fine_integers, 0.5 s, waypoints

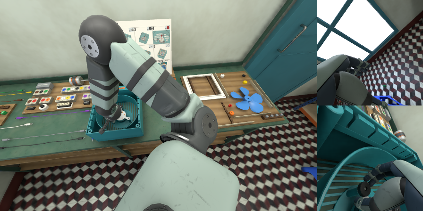R 471 -138 60, 0 0 -100, 100 -9 0, 32, tips 13 17 105, 20 61 105, 6 61 106, -8 34 55. L 141 588 169, 0 0 -100, -63 -78 0, 81, tips 13 10 103, 18 -89 104, 3 -89 105, -11 -90 102. Base. Head -57 57. Camera 91 -58 639, 29 -46 -84, -84 -54 0
47138,-13810,6028,-23168,-21201,-13,3165,1281,1722,10455,2014,6144,10533,560,6150,10555,-816,3368,5499,14104,58794,16934,29609,-10456,18,8060,1261,1029,10332,1775,-8899,10427,337,-8948,10526,-1056,-9014,10209,0,0,0,-9999,9987

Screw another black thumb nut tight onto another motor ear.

47233,-13705,6184,-21641,-22774,-128,3116,1299,1691,10457,2012,6151,10531,563,6187,10562,-818,3354,5415,14063,58911,16870,29596,-10500,23,8060,1259,1028,10332,1776,-8899,10427,337,-8948,10526,-1057,-9014,10209,-59,-53,-5,-9873,9987
